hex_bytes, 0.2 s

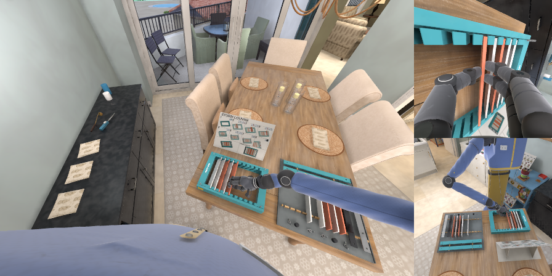R 164 915 374, -60 76 24, -71 -64 28, 1, tips 0 -12 176, 15 11 178, -15 11 177. Base. Camera 975, 0 76 65, 100 1 0

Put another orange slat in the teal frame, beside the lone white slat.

7FD7FF834800800800FFF800800800800800800800800800800800800
